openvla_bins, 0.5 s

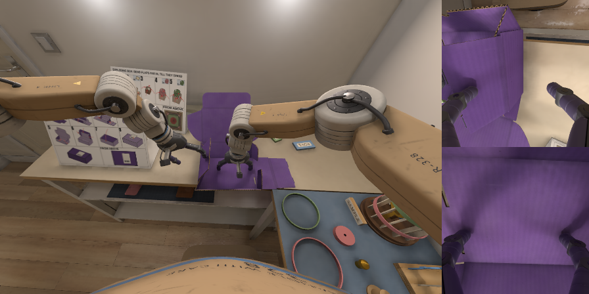R 60 94 645, 0 51 86, -100 0 0, 120, tips 0 -69 146, 0 68 146. L -118 46 554, 33 52 79, -94 22 24, 93, tips 0 51 146, 0 -58 144. Base. Head 0 49. Camera 1364, 0 -66 -75

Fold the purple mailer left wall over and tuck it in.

128 128 128 128 128 128 212 128 128 128 128 128 128 131 127 130 123 125 135 148 128 125 128 128 143 129 128 128 128 128 128
